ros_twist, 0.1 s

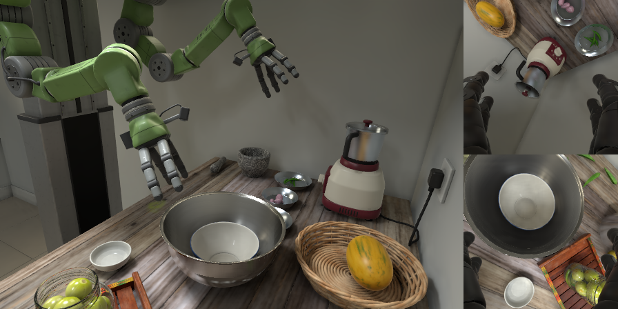R 492 -207 201, 50 0 -87, 51 -81 30, 126, tips 18 -88 138, 18 88 138, -18 88 138, -18 -88 138. L 554 228 372, 61 4 -79, -56 73 -39, 126, tips 18 74 147, 18 -74 147, -18 -74 147, -18 74 147. Camera 816 -614 457, -41 84 -34, 89 45 4

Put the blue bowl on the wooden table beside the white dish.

right_twist: {linear: {x: 0.074, y: 0.051, z: -0.004}, angular: {x: 0.36, y: -0.11, z: -0.53}}
right_gripper: {position: 0.126}
right_thumb: {thumb_x: 0.000, thumb_y: 0.000, thumb_z: 0.000}
right_index: {index_x: 0.000, index_y: 0.000, index_z: 0.000}
right_middle: {middle_x: 0.000, middle_y: 0.000, middle_z: 0.000}
right_ring: {ring_x: 0.000, ring_y: 0.000, ring_z: 0.000}
left_twist: {linear: {x: 0.000, y: 0.000, z: 0.000}, angular: {x: 0.00, y: 0.00, z: 0.00}}
left_gripper: {position: 0.126}
left_thumb: {thumb_x: 0.000, thumb_y: 0.000, thumb_z: 0.000}
left_index: {index_x: 0.000, index_y: 0.000, index_z: 0.000}
left_middle: {middle_x: 0.000, middle_y: 0.000, middle_z: 0.000}
left_ring: {ring_x: 0.000, ring_y: 0.000, ring_z: 0.000}
